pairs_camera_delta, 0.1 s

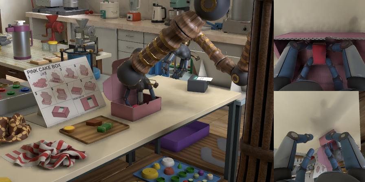R 192 -98 2270, -40 91 3, -52 -20 -83, 65, tips 0 -42 179, 42 0 179, 0 43 179, -42 0 179. L 14 87 2141, 0 96 29, 8 29 -95, 63, tips 0 42 178, 41 -1 178, 1 -40 178, -42 1 178. Base. Camera 734, 0 -96 -29

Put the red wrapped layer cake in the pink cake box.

R: position x=+0 y=+0 z=+0 grip=+1 thumb thumb_x=+0 thumb_y=+0 thumb_z=+0 index index_x=+0 index_y=+0 index_z=+0 middle middle_x=+0 middle_y=+0 middle_z=+0 ring ring_x=+0 ring_y=+0 ring_z=+0 | L: position x=+0 y=+1 z=+1 rotation rx=+0.2 ry=+0.0 rz=+0.1 grip=-15 thumb thumb_x=+0 thumb_y=-4 thumb_z=-2 index index_x=-4 index_y=+3 index_z=-1 middle middle_x=-3 middle_y=+5 middle_z=-2 ring ring_x=+4 ring_y=-3 ring_z=-1 | base forward=+0 left=+0 turn_left=+0.0
